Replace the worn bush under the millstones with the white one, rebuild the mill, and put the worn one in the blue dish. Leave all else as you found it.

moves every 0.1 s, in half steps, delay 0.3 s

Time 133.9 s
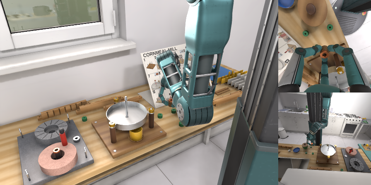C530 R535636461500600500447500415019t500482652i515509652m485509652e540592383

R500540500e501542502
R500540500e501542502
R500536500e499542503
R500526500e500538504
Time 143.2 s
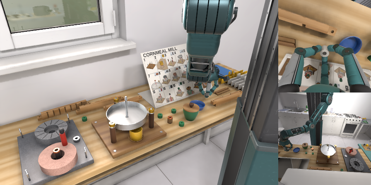C530 R590649507500600500404500473019t500482652i516509652m485508652e555585439

R500460500e500458500
R500460500e500458500
R500460500e500458500
R500460500e500458500
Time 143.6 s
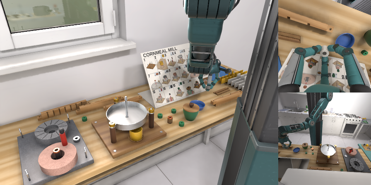C530 R590639507500600500404500473019t500482652i516509652m485508652e555576438

R500460500e500458500
R500458500e500458500
R500464500e500458500
R500476500e501462502
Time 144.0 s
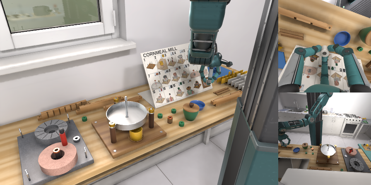C530 R590630507500600500404500473019t500482652i516509652m485508652e555567439

hold
hold
hold
Ri485490491m514491492
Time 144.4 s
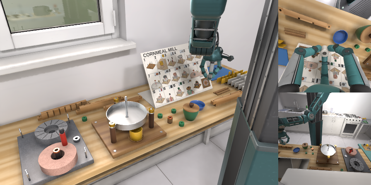C530 R590624507500600500404500473019t500482652i516509652m485508652e555558439

Ri485490491
R497494497500498500500i485490491
R488474492500492500500t500512494i486490492m514491492
R470460484500486500500i486490492m514491492
R441466466500482500500i486490492m514491492
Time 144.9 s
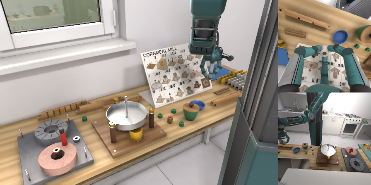C530 R590623507500600500404500472019t500482652i515509652m485508652e555558438

R417480450500482500500i486490491m514491492
R406486446500480500500i486490491m514491492
R404488447498480501500i486490491m514491492
R404488447498480501500i486490492m514491492
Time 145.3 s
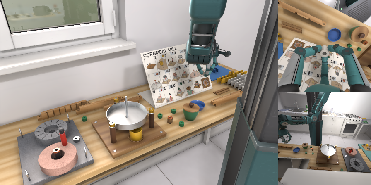C530 R581617502500600500407500462019t500482652i516509652m485508652e551564432

R404488447498480501500i486490492m514491492
R404490447499480503500i486490492m514491492
R407490448499480503500i486490492m514491492
R407488448498480501500i486490492m514491492
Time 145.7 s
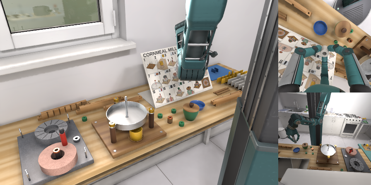C530 R560614490501600501414501449019t500482652i515509651m485508652e542573418

R404488447498480501500i486490492m514491492
R404488447498480501500i486490492m514491492
R405488448498480501500i486490492m514491492
R405488448498480501500i486490492m514491492
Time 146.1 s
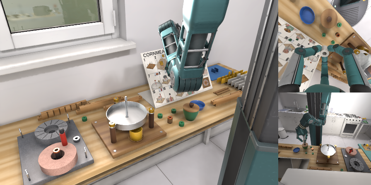C530 R540611478501600501423501437019t500482652i515509651m485508652e537577407

R404488447499480503500i486490492m514491492
R405488448499480503500i486490492m514491492
R405488448498480501500i486490492m514491492
R405488448498480501500i486490492m514491492
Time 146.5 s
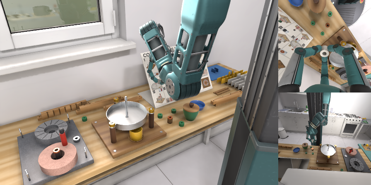C530 R520609466501600501433501426019t500482652i515509651m485508652e533579399

R405490448499480503500i486490492m514491492
R405492448499480503500i486490492m514491492
R415498453498480501500i486490492m514491492
R444514469498484501500i486490492m514491492
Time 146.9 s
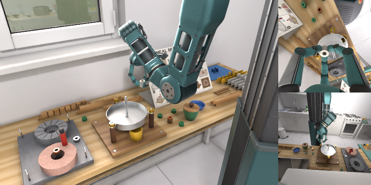C530 R500606455501600501445501416019t500482652i515509651m485508652e529579396

R472526485498490501500i486490492m514491492
R492522497499494503500i486489492m514491492
R498510501i486489492m514491492
Ri486489492m514491492
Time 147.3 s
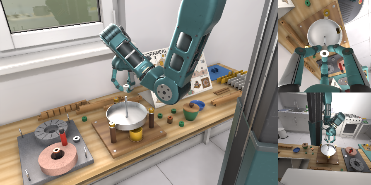C530 R485608446501600500457500410019t500482652i515509651m485508652e525578394

Ri486489492m514491492
Ri486489492m514491492
Ri486489492m514491492
R500502500i486489492m514491492
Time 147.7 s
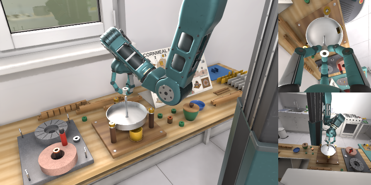C530 R484609446500600500458500409019t500482652i516509652m485508652e525578394

R500508500i486489492m514491492
R500514500i486489492m514491492
R500518500i486489492m514491492
R500518500i486489492m514491492
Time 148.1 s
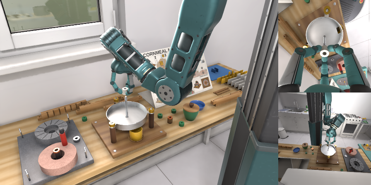C530 R484610446499600500458500409019t500482652i516509652m485508652e525578394

R500518500i486489492m514491492
R502516499i486489492m514491492
Ri486489492m514491492
R500502500i486489492m514491492
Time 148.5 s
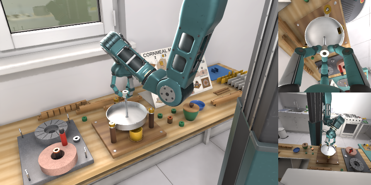C530 R484614446500600500458500409019t500482652i516509652m485508652e527579393

Ri486489492m514491492
Ri486489492m514491492
R500506500i486489492m514491492
R500524500i486489492m514491492
R500544500i487489492m514491492
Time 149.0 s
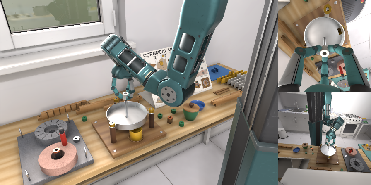C530 R484615446500600500458500409019t500482652i516509652m485508652e527579392

R500556500i487489492m514491492
R500560500i487489492m514491492
R500560500i487489492m514491492
R500558500i487489492m514491492
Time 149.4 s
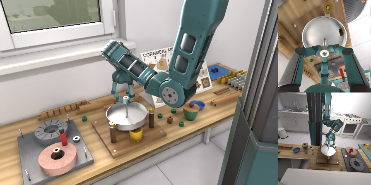C530 R484622446500600500458500409019t500482652i516509652m485508652e528579392

R500548500i487489492m514491492
R499538498i487489492m514491492
R500526500i487489492m514491492
R500514500i487489492m513491492
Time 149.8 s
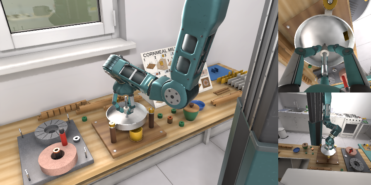C530 R484636446500600500458499409019t500482652i516509652m485508652e530579390

R500506500i487489492m514491492
Ri487488492m514491492
Ri487488492m514491492
Ri487489492m514491492
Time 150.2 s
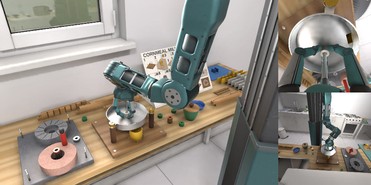C530 R484639446500600500458500409019t500482651i516509652m485508652e530579390

Rt500508496i491492495m509494495
R500502500499502498500t500502499i498498499m502499499
Rt500499500i501500500m499500500
R500502500500500500500t500499500i501501500m499501500
Rt500498500i501501500m499501500
Rt500498500i502501500m498501500
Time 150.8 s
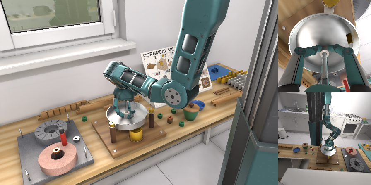C530 R484639446500600500457500410021t500481652i517510652m484509652e529579391

Rt500496500i503502500m497502500
Rt500497500i504502500
R500490500t500499500i502501500
R500464500500498500500
R500440500t500499500i501500500m498501500
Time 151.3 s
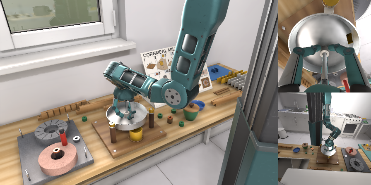C530 R484640446500600500458500409026t500478652i518511652m482510652e530579390

R500424500
R500416500t500498501
R500412500
R507418501
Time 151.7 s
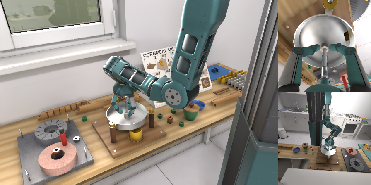C530 R484630446500600500458500409031t500476652i521512652m480512652e530579391

R527430508m499501500
R554450515499502498500i501500501
R581480523
R595506526
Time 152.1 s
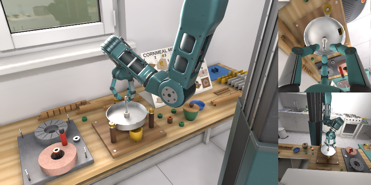C530 R485614446499600500458500409033t500475653i521512652m479512652e527579392

R595532526
R588550524
R579566524502502499500
R574574521
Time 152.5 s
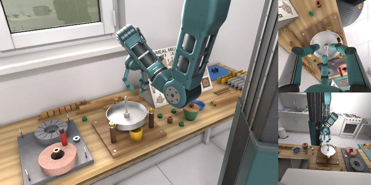C530 R503609451500600500458500409034t500475653i522513653m478513652e535580389

R573578519
R570578518
R566578518
R559574517502502499500
